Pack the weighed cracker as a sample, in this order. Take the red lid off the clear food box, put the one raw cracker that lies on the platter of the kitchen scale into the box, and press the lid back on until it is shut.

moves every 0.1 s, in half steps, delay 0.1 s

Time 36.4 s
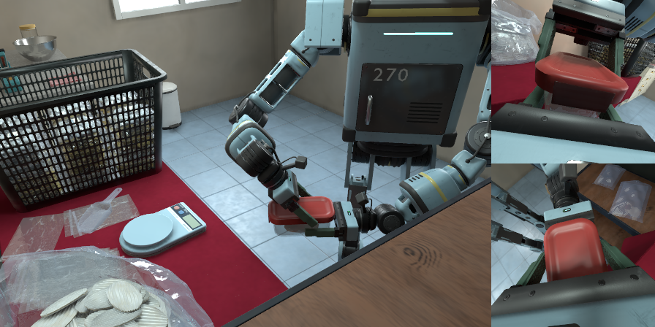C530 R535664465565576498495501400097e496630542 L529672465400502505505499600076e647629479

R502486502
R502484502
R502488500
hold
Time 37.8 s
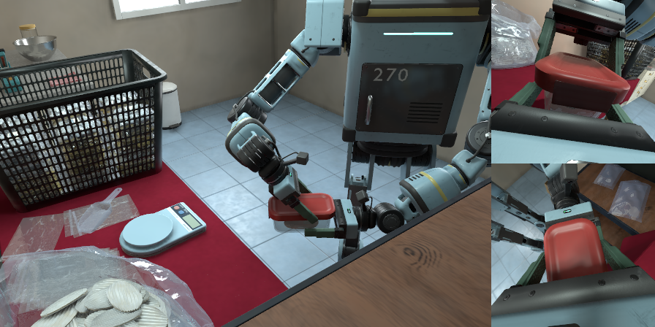C530 R535662465565576498495501400097e495629542 L529670465400500506506499600109e647628479

hold
R496500501
R474500502
R448500503
R419500504
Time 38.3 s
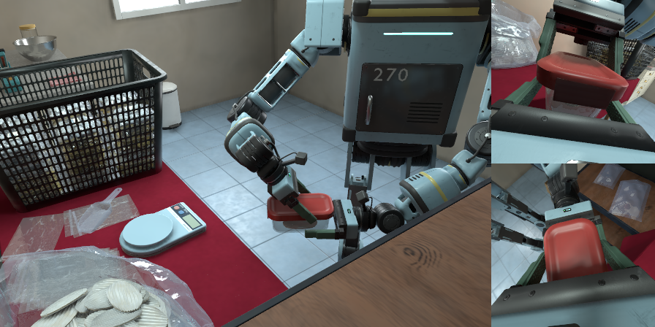C530 R533662465564576498495501400097e495628543 L529670465400500506506499600110e647628479

R401500503502502500500
R392500496502510500500
R394500484500520500500e486482492
R408502471500528502500
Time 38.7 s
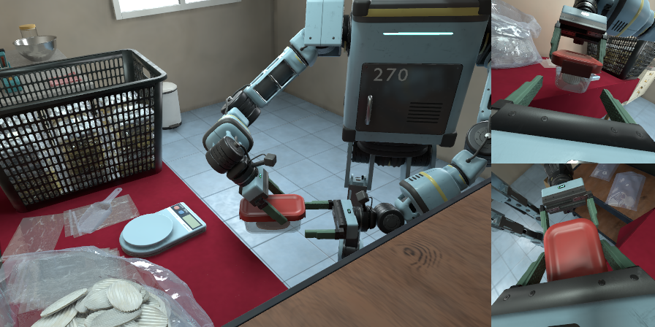C530 R513662465565576496492502400097e490623543 L529670465400500506506499600110e647628479

R428502462500534502500
R444500455498538502500
R451500454498540502500
R456500455500540502500
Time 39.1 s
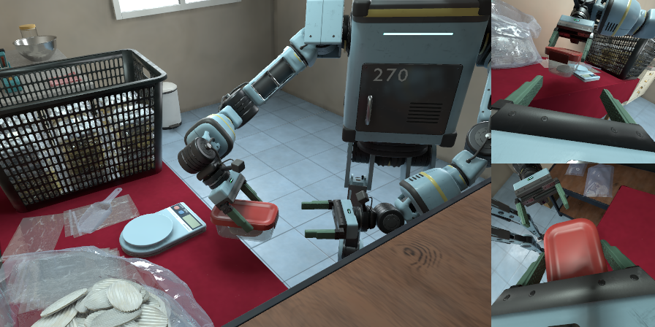C530 R496662458562576481468501405097e489621540 L529670465400500506506499600110e647629478

R456500457500540500500
R456500457500538500500
R454500457500538502500
R454502457500538502500
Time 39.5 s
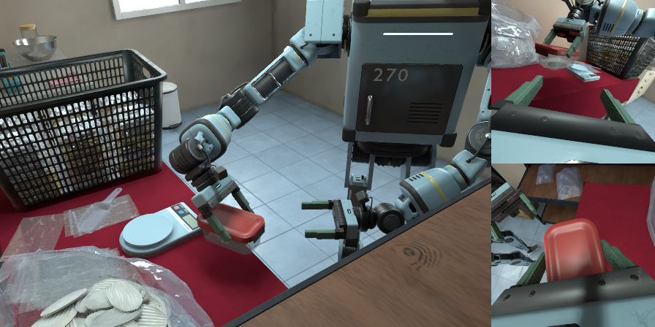C530 R486662448553576464442501418097e489620538 L529670465400500506506499600110e647629478

R454506459498538502500
R457522461498538502500
R461540464500534500500
R476556476500522500500
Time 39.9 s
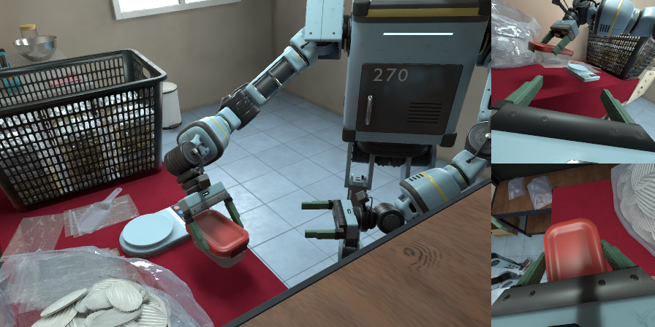C530 R476664439540577450422500438097e490620535 L529670465400500506506499600110e647629478

R490564490500510502500
R498566498
R500560500
R500546500500500500500
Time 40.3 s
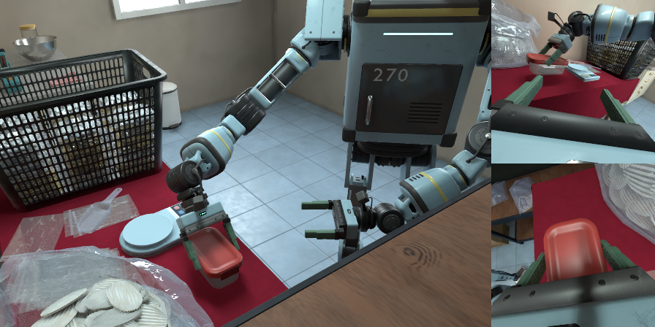C530 R473677436534577446416500446097e494622530 L529670465400500506506499600110e647629478

R502532500500500500513
R502516500
hold
hold
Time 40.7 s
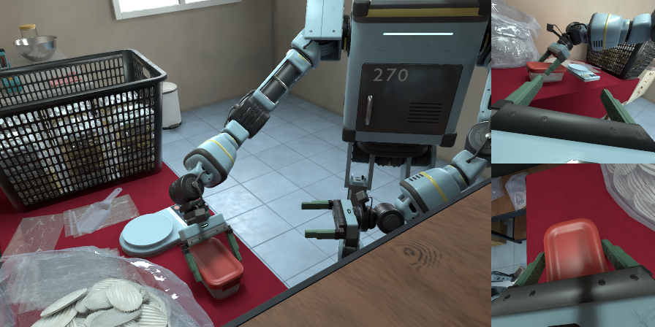C530 R473685436534577446415500447109e497623526 L529670465400500506506499600110e647629478

hold
hold
R495478505
R492452510e484500527
R489426516e476496539
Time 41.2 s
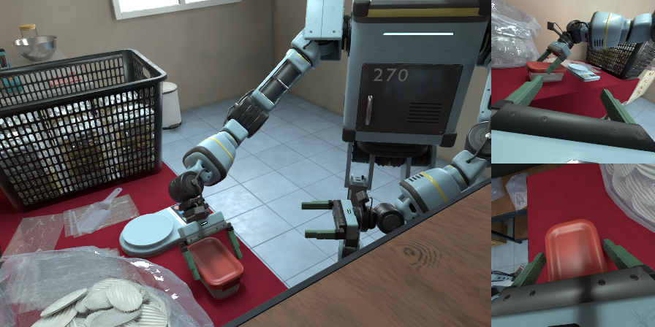C530 R472681436534577446415500447110e496623528 L529670465400500506506499600110e647629478

R487412520
R485404521
R487410518500500498500
R490428514
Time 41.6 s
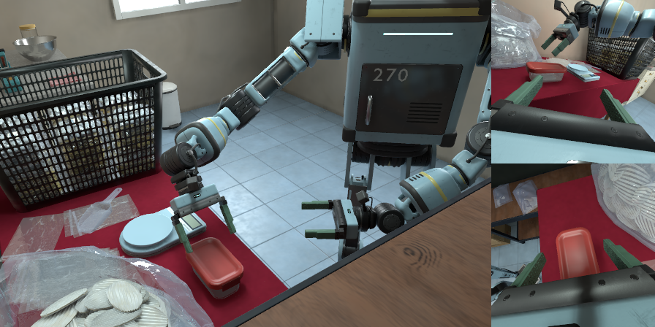C530 R470663441534577446416500446110e490620536 L529670465400500506506499600110e647629478

R493448509
R499474504500500500500
hold
R500502500
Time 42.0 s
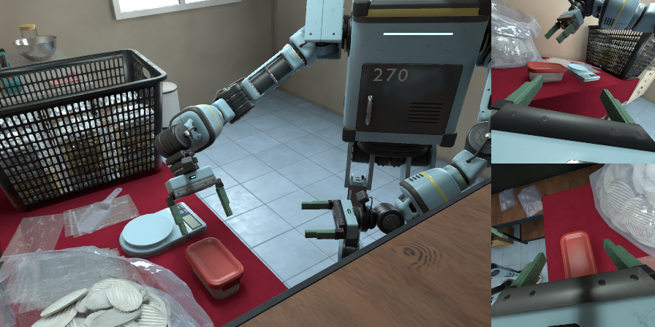C530 R469653442534577446415500447110e486616539 L529670465400500506506499600110e647629478

hold
hold
hold
hold
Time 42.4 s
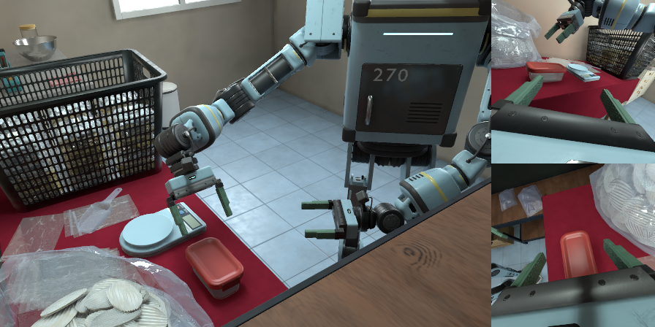C530 R469654442534577446415500447110e486617539 L529670466400500506506499600110e647629478

hold
hold
hold
hold
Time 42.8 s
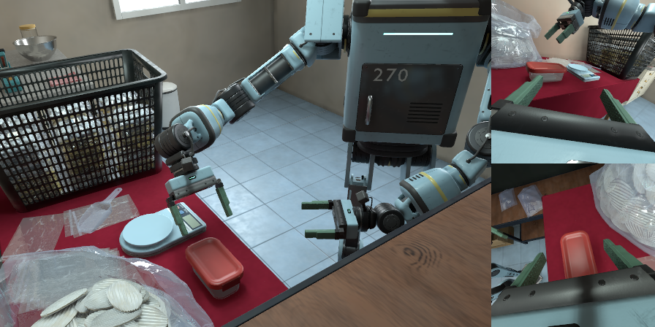C530 R469654442534577446415500447110e486617539 L529670465400500506506499600110e647629478

hold
hold
hold
hold
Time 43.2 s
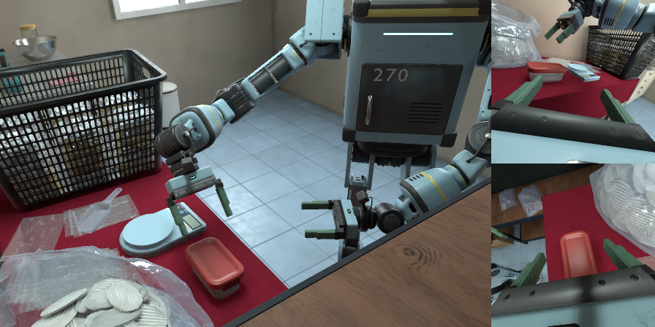C530 R469654442534577446415500447110e486617539 L529670465400500506506499600110e647629478

done
